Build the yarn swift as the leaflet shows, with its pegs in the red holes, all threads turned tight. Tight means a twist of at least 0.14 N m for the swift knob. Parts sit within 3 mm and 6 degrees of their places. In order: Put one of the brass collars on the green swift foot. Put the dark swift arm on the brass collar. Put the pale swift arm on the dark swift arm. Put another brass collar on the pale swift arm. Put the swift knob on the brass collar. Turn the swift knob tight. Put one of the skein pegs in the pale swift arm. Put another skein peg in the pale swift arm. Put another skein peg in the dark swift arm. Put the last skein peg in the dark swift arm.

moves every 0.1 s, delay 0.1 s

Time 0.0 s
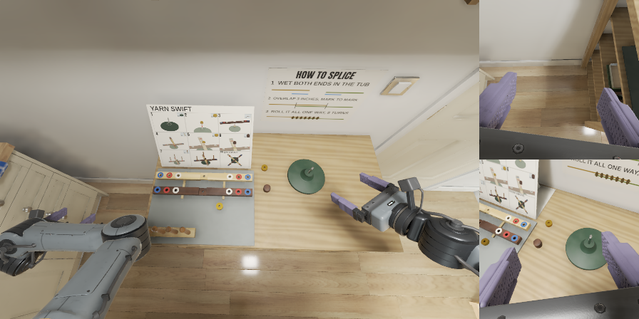C564 R575634294462562568585495552094e625619182 L352692287503574567597513481094e432633261

hold
B499500505
B497502519
B494503537
B492504551
B490505559
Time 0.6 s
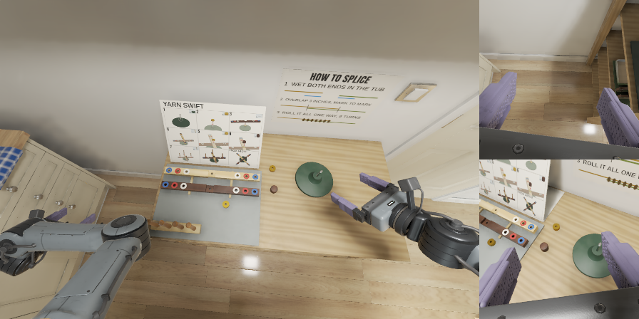C565 R573635295460562567584495554094e626620182 L351693283501574567598513483094e433634260

B490505560
B491504554
B493503543
B496502527
hold
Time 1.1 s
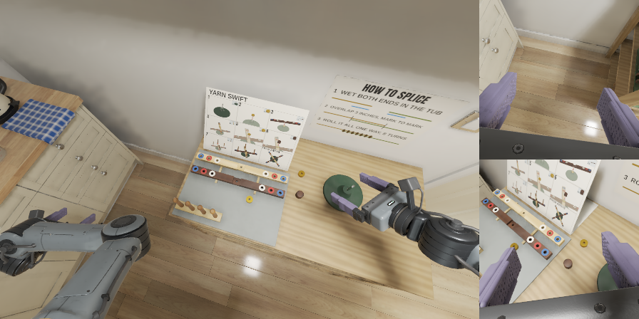C565 R575635296460562568584495554094e627619184 L353692285502574567598513483094e434633261

hold
hold
hold
hold
hold
hold
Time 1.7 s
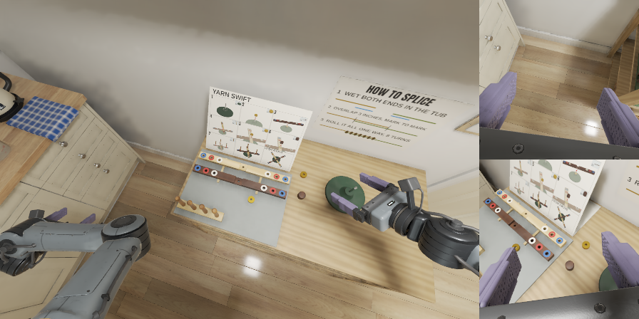C565 R574634294462562568585495552094e624618183 L352691288503574567597513481094e431632262

R499500501
R496500503500500501500
R493500506500499502500
R490500508501499503500
R487499510501499504500e501502510
R484500512501499505500e503500513
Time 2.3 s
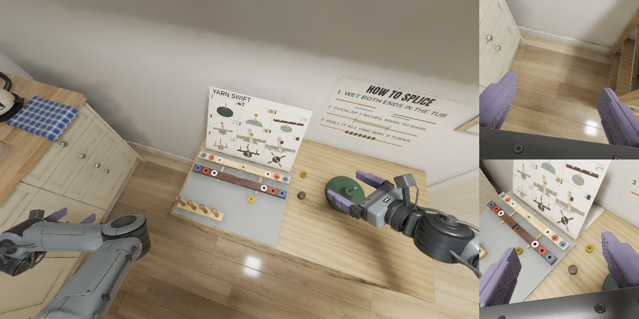C565 R571634297460561569585497553094e624619185 L352691288503574567597513481094e431632262

R482500514501498505500e503500516
R479501515500498506500e503501518
R478502516500499506500e503500520
R477503517500499505500e503500521
R477504517500498505500e504498522
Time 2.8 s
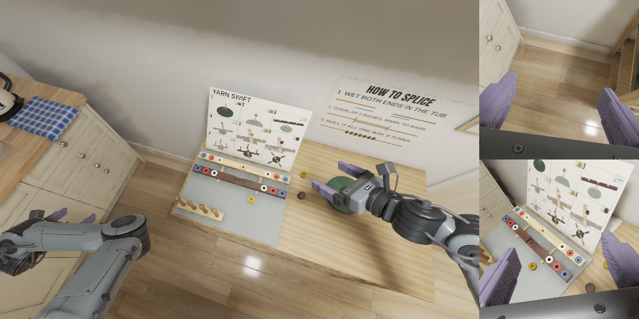C565 R560634305452556568583506555094e626619195 L352691288503574567597513481094e431632262

R477506517499499506500e504497523
R478509516499500505500e504496523
R479511515499500504500e504494523
R482513515498500503500e505491523
R486516514497501502500e505489523
